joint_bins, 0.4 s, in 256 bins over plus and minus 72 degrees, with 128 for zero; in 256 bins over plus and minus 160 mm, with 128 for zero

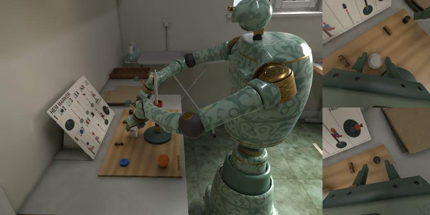R joints 72 36 -81 86 56 -77 -89, 644 -222 83, 61 -10 -79, -16 -99 0, 48. L joints 74 17 -84 70 80 -52 -162, 623 2 69, 39 -46 -80, -76 -65 0, 52. Torso joints 328. Base. Camera 411 940 713, 6 -87 -49, -100 -5 -3

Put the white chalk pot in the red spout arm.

128 128 128 128 128 128 128 111 128 128 128 127 129 128 127 0 128 128 128 128
